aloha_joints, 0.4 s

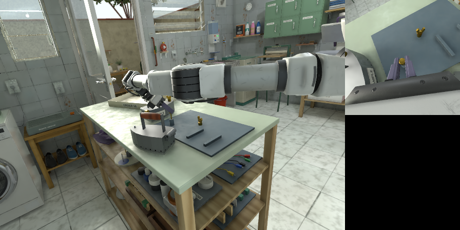R joints -27 89 94 47 46 94 -81, 853 -86 86, -33 -58 -74, -87 49 1, 15. Torso joints 681. Base. Camera 313 513 365, 62 -70 -35, -77 -62 -11
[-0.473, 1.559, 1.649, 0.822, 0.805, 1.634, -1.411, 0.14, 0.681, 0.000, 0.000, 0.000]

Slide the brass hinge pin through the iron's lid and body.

[-0.475, 1.595, 1.633, 0.827, 0.789, 1.660, -1.437, 0.00, 0.681, 0.000, 0.000, 0.000]
